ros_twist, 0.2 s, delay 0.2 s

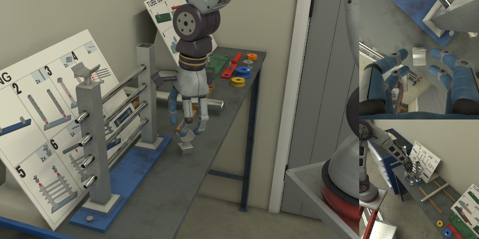R 526 -328 83, 7 -6 -100, 3 -100 6, 38, tips 18 -27 146, 18 27 146, -18 27 147, -18 -27 146. Base. Camera 819 445 539, -30 -83 -47, -94 34 0

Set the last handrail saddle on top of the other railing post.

twist: {linear: {x: 0.000, y: 0.000, z: 0.000}, angular: {x: 0.00, y: 0.00, z: 0.00}}
gripper: {position: 0.038}
thumb: {thumb_x: 0.000, thumb_y: 0.000, thumb_z: 0.000}
index: {index_x: 0.000, index_y: 0.000, index_z: 0.000}
middle: {middle_x: 0.000, middle_y: 0.000, middle_z: 0.000}
ring: {ring_x: 0.000, ring_y: 0.000, ring_z: 0.000}
cmd_vel: {linear: {x: 0.000, y: 0.000}, angular: {z: 0.00}}
